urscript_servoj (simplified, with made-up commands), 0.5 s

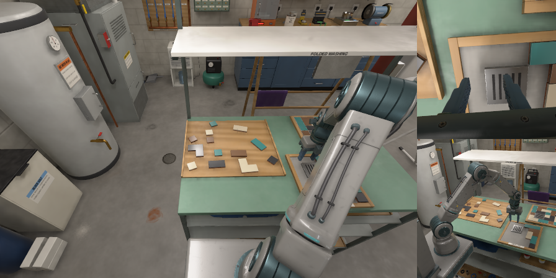R joints 33 40 1 97 -1 43 -35, 516 -288 67, 0 0 -100, 6 -100 0, 48. Torso joints 545. Base. Camera 4 151 717, 69 1 -72, 2 -100 0
servoj([0.5751, 0.6992, 0.0161, 1.6968, -0.0164, 0.7429, -0.6117])
rq_move(144)
set_torso([0.545])
set_base([0.000, 0.000, 0.0000])

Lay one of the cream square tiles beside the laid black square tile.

servoj([0.3407, 0.6996, 0.0209, 1.6978, -0.0183, 0.7430, -0.3956])
set_base([0.000, 0.000, -0.0004])
